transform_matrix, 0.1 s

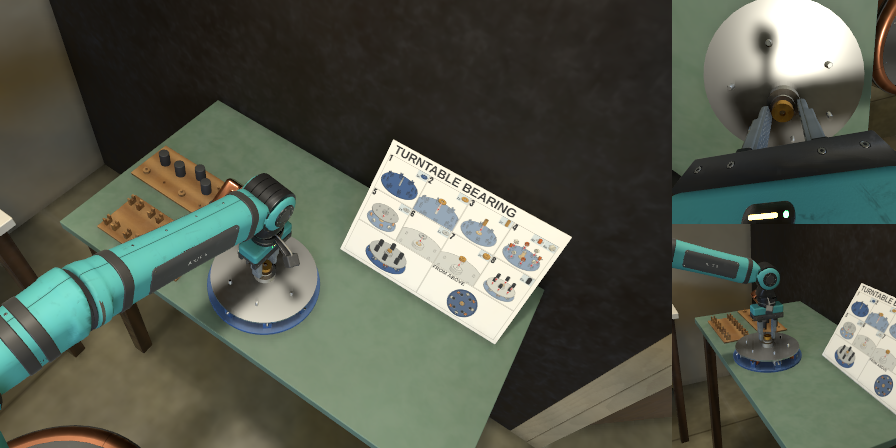R 691 -32 881, 1 0 -100, -100 1 -1, 37. Camera 246 -393 1847, 53 26 -81, 60 -79 14
matrix: -0.006 -1.000 0.007 0.691 -1.000 0.006 -0.004 -0.032 0.004 -0.007 -1.000 0.881; gripper: 0.037

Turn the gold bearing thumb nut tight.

matrix: 0.533 -0.846 -0.001 0.692 -0.846 -0.533 0.003 -0.033 -0.003 -0.001 -1.000 0.881
